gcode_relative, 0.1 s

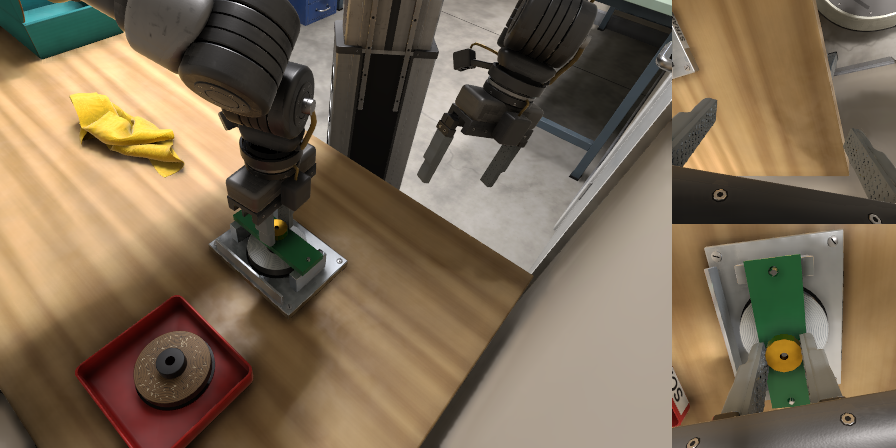R 386 -200 70, 0 0 -100, -80 60 0, 28. L 319 59 117, 18 -24 -95, -26 92 -28, 110. Camera 746 -163 514, -64 8 -77, 3 100 8

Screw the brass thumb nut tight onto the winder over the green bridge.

T1 G91 G1 X0.0 Y0.0 Z0.0 A0.0 B0.0 C-5.0 S18.4
